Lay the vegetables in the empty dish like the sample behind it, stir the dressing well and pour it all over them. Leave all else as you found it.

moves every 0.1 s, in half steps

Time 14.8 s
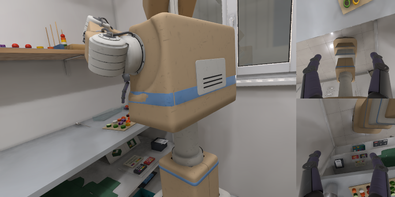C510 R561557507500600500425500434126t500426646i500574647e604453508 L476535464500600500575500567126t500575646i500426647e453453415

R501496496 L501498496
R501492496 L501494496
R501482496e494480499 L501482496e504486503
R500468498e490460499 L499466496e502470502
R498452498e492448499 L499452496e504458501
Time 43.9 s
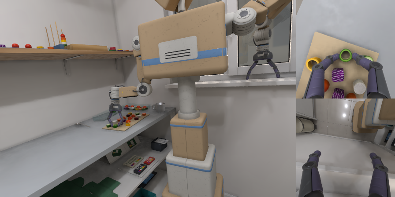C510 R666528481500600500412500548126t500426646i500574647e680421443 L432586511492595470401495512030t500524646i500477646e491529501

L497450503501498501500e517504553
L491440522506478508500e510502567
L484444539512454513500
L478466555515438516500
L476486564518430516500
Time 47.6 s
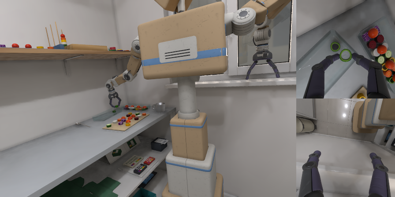C510 R666528481500600500412500548126t500426646i500574647e680421443 L414575618504593537589480541029t500524646i500478646e464503558

L501494496
hold
hold
L503496497
hold
hold
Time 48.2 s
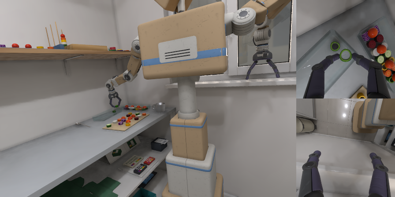C510 R666528481500600500412500548126t500426646i500574647e680421443 L414574617504593537589480540029t500524646i500478646e464504558

L501506496497498503500
L501520496498498506500
L501540496498498506500
L500550497498498506500
L500544497
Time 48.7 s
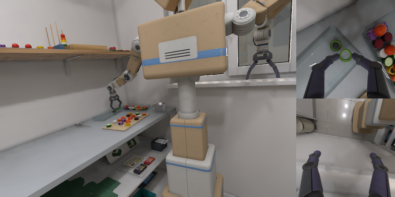C510 R666528481500600500412500548126t500426646i500574647e680421443 L414582617500594534589485542029t500524646i500478646e463503557

L501530496
L501514496
hold
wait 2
Lt500498499i500503499
Lt500499500i500501500
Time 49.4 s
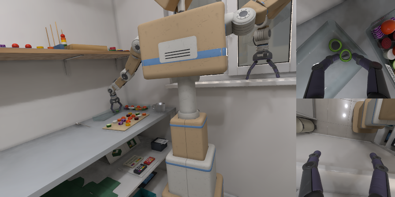C510 R666528481500600500412500548126t500426646i500574647e680421443 L414587617499594534589485542030t500524646i500478646e460501557

Lt500502500i500498500
Lt500503500i500497500
hold
hold
L501492499
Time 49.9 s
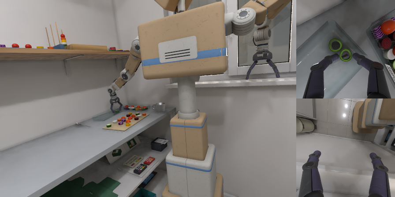C510 R666528481500600500412500548126t500426646i500574647e680421443 L414587617499594534589485542035t500527646i500475646e460501557

L501490499
L500476497
L500454497i500499500
L504438480497500500500
L514434448493502502500e552554471
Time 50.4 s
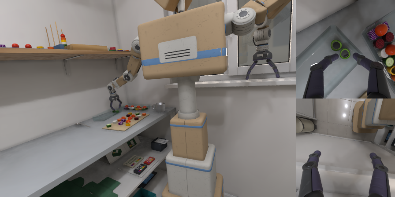C510 R666528481500600500412500548126t500426646i500574647e680421443 L414579616499594534589486543037t500527646i500474646e466505557

L524446412487506502500
L533472382482508503500
L537492365480508501500
L537502359479508503500
L537504359479508503500
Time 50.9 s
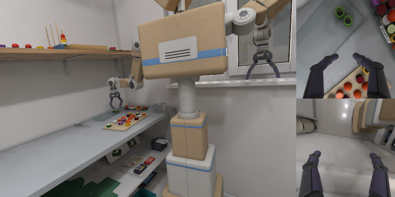C510 R666528481500600500412500548126t500426646i500574647e680421443 L422573587498598521592494539037t500527646i500473646e475523535

L537504359477508501500
L537504359477508501500
L534504359477508501500
L531502375480508501500
L521500404485506502500
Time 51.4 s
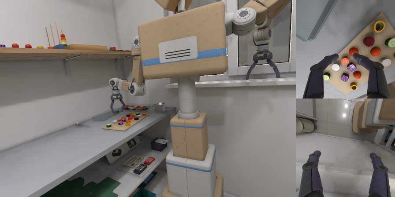C510 R666528481500600500412500548126t500426646i500574647e680421443 L431573552496600504595503532037t500527646i500473646e479528505

L513502437489504501500
L504502469
hold
hold
L497498497
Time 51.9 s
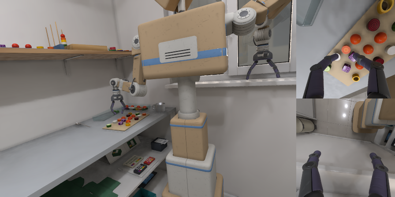C510 R666528481500600500412500548126t500426646i500574647e680421443 L433574544495600499595505530037t500527646i500473646e481528499

hold
hold
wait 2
L499500501
hold
L497500500
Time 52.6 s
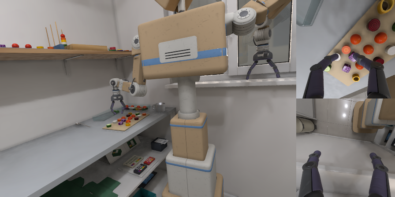C510 R666528481500600500412500548126t500426646i500574647e680421443 L433574544495600499595505530037t500527646i500473646e481528499

hold
hold
L500510497t500503500i500497500
L500524497
L500542497
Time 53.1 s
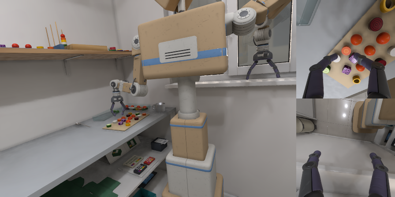C510 R666528481500600500412500548126t500426646i500574647e680421443 L433578544495600499595505531042t500530646i500471646e482528500

L500550497
L500546497
L498534496
L499516499
hold
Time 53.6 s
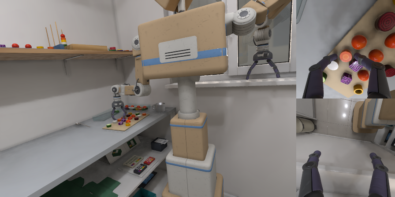C510 R666528481500600500412500548126t500426646i500574647e680421443 L433587544495600499595505530043t500530646i500471646e487529504

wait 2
Lt500495500i500505500
hold
Lt500495500
Lt500496500i500504500
Lt500496500i500504500
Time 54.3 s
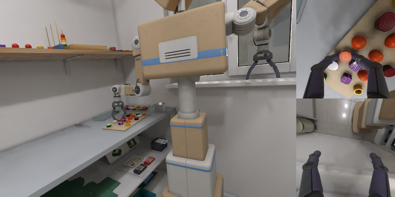C510 R666528481500600500412500548126t500426646i500574647e680421443 L433587544495600499595505530031t500524646i500476646e487529504

Lt500498500i500501500
Lt500498499i500504499
Lt500496499i500507498
L499484499
L499460499
L490442515500508503500t500495499
L476440548504526504500
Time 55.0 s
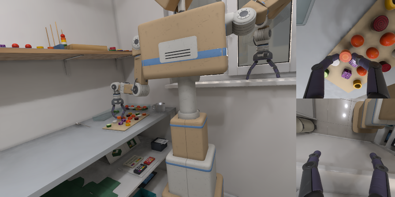C510 R666528481500600500412500548126t500426646i500574647e680421443 L432580545494600499596506529029t500523646i500477646e483529501

L460454585506544505500
L449476609507556507500
L442492623508562509500
L441498627508564512500
L441498627508566515500
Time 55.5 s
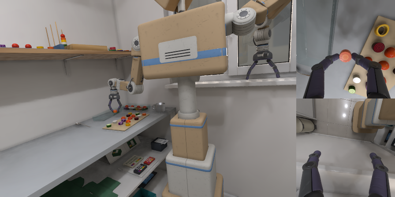C510 R666528481500600500412500548126t500426646i500574647e680421443 L420574573489599508597512481029t500523646i500477646e474526523

L442498625508566518500
L442498625508566518500
L441496627507566519500
L450496611505556518500
L461496586505544515500
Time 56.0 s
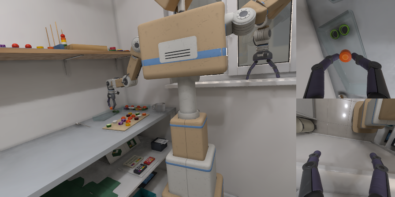C510 R666528481500600500412500548126t500426646i500574647e680421443 L405574605483596520570526433029t500523646i500477646e463513545

L476496551505528510500
L490496523503514505500
hold
hold
L501498499
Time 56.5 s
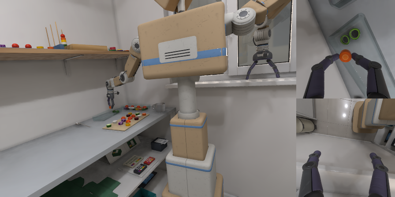C510 R666528481500600500412500548126t500426646i500574647e680421443 L402574612481595524559530425029t500523646i500477646e459507549

hold
hold
L503508497500500503500
L505520497498500506500
L505538497495500506500
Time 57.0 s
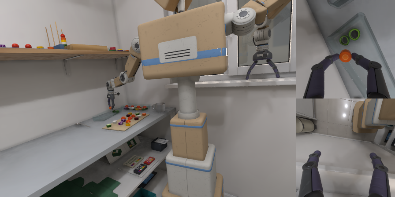C510 R666528481500600500412500548126t500426646i500574647e680421443 L402577613479595523558531425029t500523646i500477646e459507549

L504548498496500504500
L501544499
L500530497
hold
L503502497
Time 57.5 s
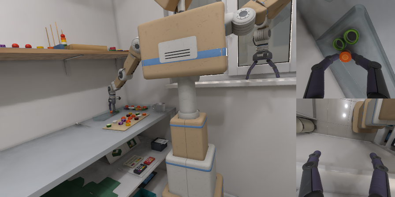C510 R666528481500600500412500548126t500426646i500574647e680421443 L402586613477595521558531424029t500522646i500476646e456502553

hold
hold
hold
hold
L500498497e506494511
Le508488518
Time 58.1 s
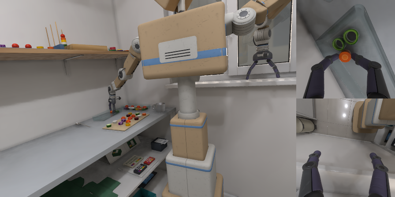C510 R666528481500600500412500548126t500426646i500574647e680421443 L402586613478595521558531424029t500522646i500476646e456501554

Lt500498499i500504499
L503498497499500501500t500499500i500501500
Lt500502500i500498500e503496505
Lt500503500i500498500
hold
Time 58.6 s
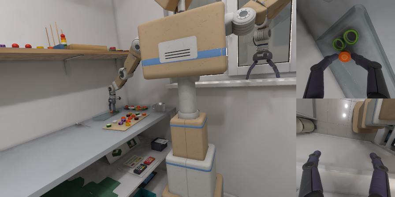C510 R666528481500600500412500548126t500426646i500574647e680421443 L402587613477595521558531424032t500522645i500473647e457499556

hold
L500496497
L501492496t500503501i500501500
L500480497
L500458497t500503501
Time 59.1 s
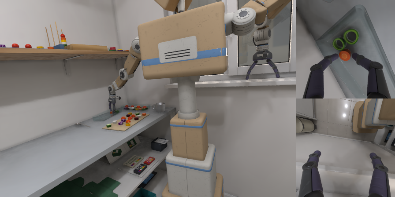C510 R666528481500600500412500548126t500426646i500574647e680421443 L402585613477595521558530424035t500525646i500474647e458501556

L512440489500502497500
L544436472498504493500t500501500
L575448452498508487500
L602470436496510480500
L615490428493512478500
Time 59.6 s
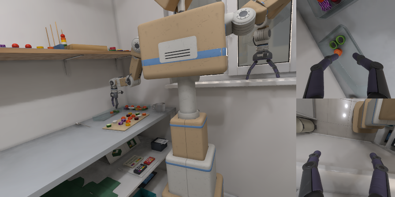C510 R666528481500600500412500548126t500426646i500574647e680421443 L416573604486597521556525421036t500527646i500474647e471517545

L620500425491514476500
L621502423493514475500
L621502423493514475500
L620502425493514475500
L624504423493514475500
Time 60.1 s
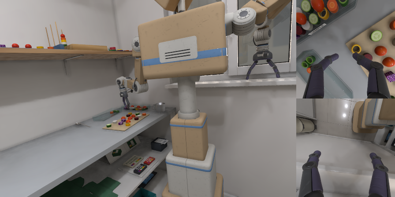C510 R666528481500600500412500548126t500426646i500574647e680421443 L447573585508598516550510414036t500527646i500474647e484527526

L621504423493514475500
L621502423493514475500
L610502430493512478500
L587502444495510482500
L560502462496508486500e525498469
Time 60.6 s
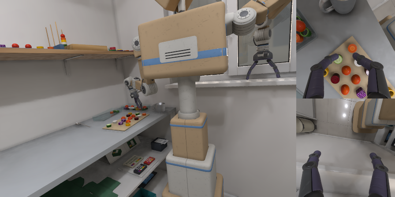C510 R666528481500600500412500548126t500426646i500574647e680421443 L476574567527596510541498409036t500527646i500474647e499530510

L529500483497504492500e506500487
L509500492
hold
hold
hold
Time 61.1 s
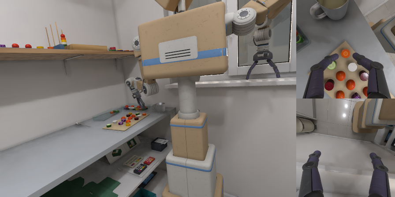C510 R666528481500600500412500548126t500426646i500574647e680421443 L481574565530595508539495408036t500527646i500474647e500529508

L499510499t500504500i500497500
L499524499
L498540496i500497500
L498552496
L498546496
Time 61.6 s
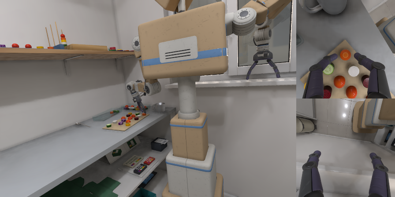C510 R666528481500600500412500548126t500426646i500574647e680421443 L481584565531595507539495408043t500530646i500471647e504529510

L499532499
L499516499
L499504499
hold
hold
Lt500495500i500505500
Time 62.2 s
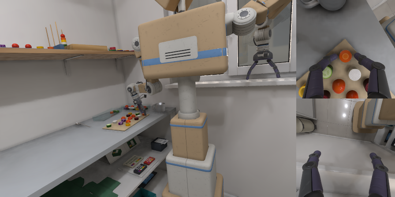C510 R666528481500600500412500548126t500426646i500574647e680421443 L481587564530595508539495408043t500530646i500471647e506529511

hold
Lt500495500i500505500
Lt500495500i500505500
Lt500495500i500505500
Lt500499500i500501500
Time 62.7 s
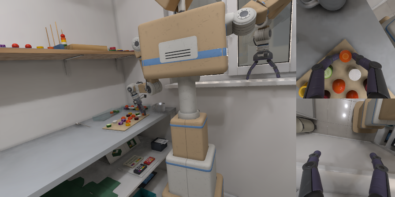C510 R666528481500600500412500548126t500426646i500574647e680421443 L481587564530595508539495408030t500523646i500476647e506529511

Lt500497498i500505498
Lt500496498i500507498
L499494499t500495499i500507498
L499474499
L493454502500498500500
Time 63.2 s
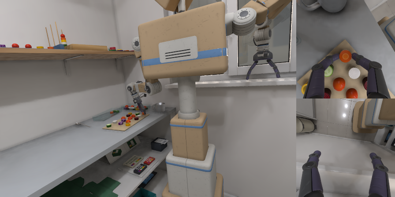C510 R666528481500600500412500548126t500426646i500574647e680421443 L481583565530595508539495408029t500523646i500477646e505529510

L471442515499484499500
L445442532497468500500
L415460550496450502500
L397484561494436500500
L388496569496430499500
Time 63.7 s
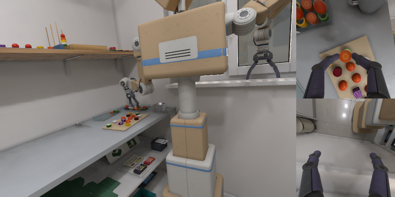C510 R666528481500600500412500548126t500426646i500574647e680421443 L462574576525596515571492430029t500523646i500477646e492529519

L388500569499430499500
L385498569499428499500
L388498566500430497500
L387498568501430496500
L385498566502430494500
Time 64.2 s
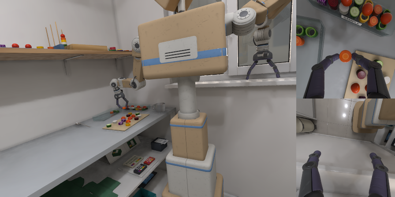C510 R666528481500600500412500548126t500426646i500574647e680421443 L433575595516595527598487486029t500523646i500477646e479521542

L385498566504428493500
L393498563504432493500
L415498550504446493500
L441496536504462496500
L470496519503480500500
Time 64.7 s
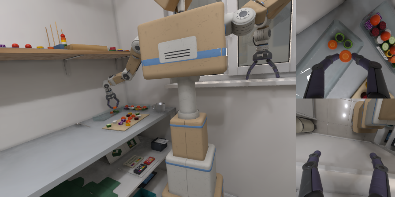C510 R666528481500600500412500548126t500426646i500574647e680421443 L411575608509593536593479531029t500523646i500477646e462501558

L489496506501492501500
hold
hold
hold
L500498497
L500500497
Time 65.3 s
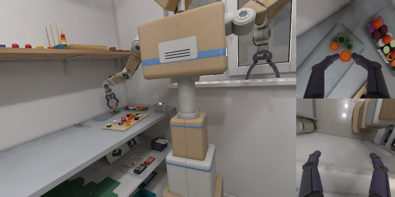C510 R666528481500600500412500548126t500426646i500574647e680421443 L410575609507593536592480533029t500523646i500477646e460500559

L500508497
L501520496
L501538496
L501548496
L501544499
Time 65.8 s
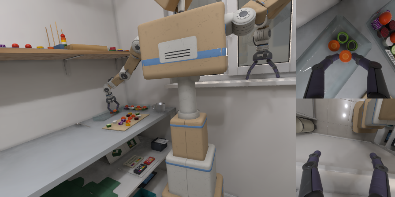C510 R666528481500600500412500548126t500426646i500574647e680421443 L410584608508593536592480533029t500523646i500477646e457499557

L501530499
L501514499
hold
hold
hold
Lt500496499i500504499
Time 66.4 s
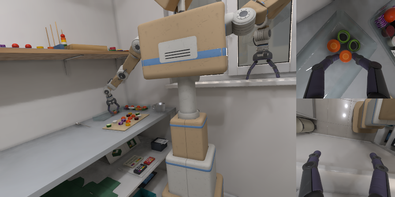C510 R666528481500600500412500548126t500426646i500574647e680421443 L410587609507593536592480533029t500523646i500478646e453498554

Lt500499500i500502500
L503496497t500501500i500499500
Lt500503500i500497500
hold
hold
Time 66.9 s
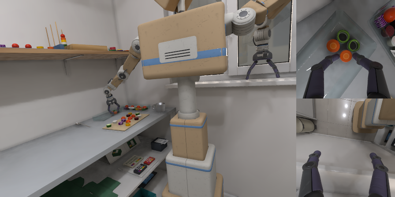C510 R666528481500600500412500548126t500426646i500574647e680421443 L411587609507593536592480533034t500526647i500476646e454498555

hold
L500494497
L500488497i500498501
L500478497
L500466497
L501450496
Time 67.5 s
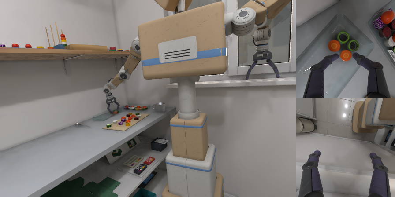C510 R666528481500600500412500548126t500426646i500574647e680421443 L410583609507593536592480533036t500527647i500474647e456499556

L503438497
L503442500
L501454499
L501476499
L500490497
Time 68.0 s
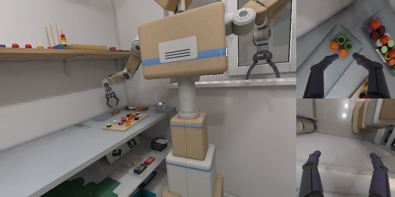C510 R666528481500600500412500548126t500426646i500574647e680421443 L411572609507593536592480533036t500527647i500474647e461500559

hold
hold
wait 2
L501496496
L502496494
hold
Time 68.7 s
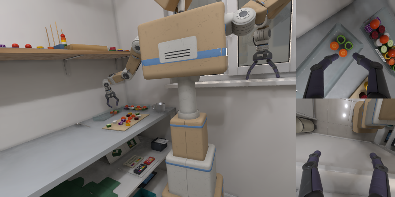C510 R666528481500600500412500548126t500426646i500574647e680421443 L411572608507593536592480533036t500527647i500474647e461500559

hold
hold
B496500501
B485498504
B469496507
B455494510
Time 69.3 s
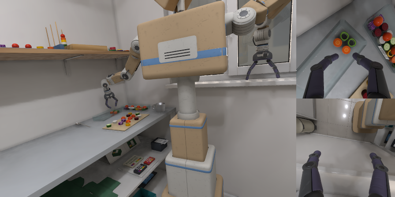C510 R664528478500600499412500547126t500426646i500574647e678421438 L407572602507593536592480534036t500527647i500474647e458501552

B445492512
B445492513
B448493512
B460495509
B474497506
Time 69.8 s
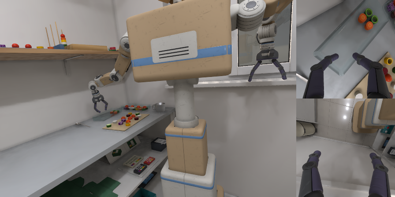C510 R654527456500600500410500543126t500426646i500574647e670421419 L393572570506593537591480537036t500527647i500474647e446500524

hold
hold
hold
hold
hold
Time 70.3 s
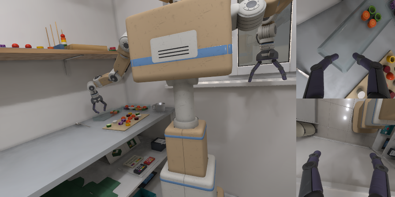C510 R654528456500600500410500543126t500426646i500574647e670421418 L392572568505593536590480538036t500527647i500474647e445500521

hold
hold
hold
L520498483499504501500t500503500i500497500
L542498460497510503500t500505500i500496500
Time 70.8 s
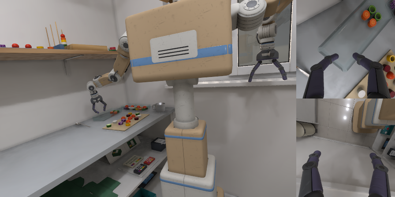C510 R653528455500600500410500543126t500426646i500574647e670421417 L393572567505593536591480537037t500527647i500473647e446502521

L570500435494516506500
L589500419492522506500
L601500412492524506500i500499500
L603502410492526506500
L603504410490526504500
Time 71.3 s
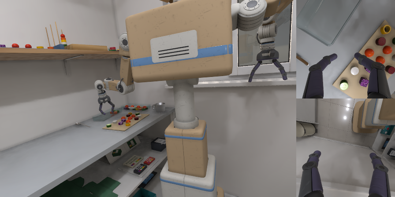C510 R654528455500600500410500543126t500426646i500574647e670421417 L414572547504596529597489521045t500531647i500470647e462523499

L606504408489526503500
L604502409490526501500
L603502408493526501500
L603504408492526503500
L599504412490526501500
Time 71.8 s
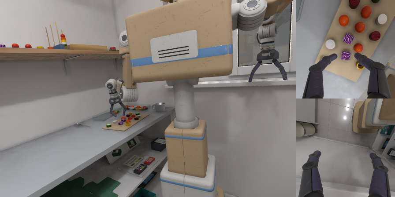C510 R654528455500600500410500543126t500426646i500574647e670421418 L441573524506598520600495499045t500531647i500470647e471529464

L577502430492520500500
L555500450494514500500
L527500473497508500500
L510500487
hold
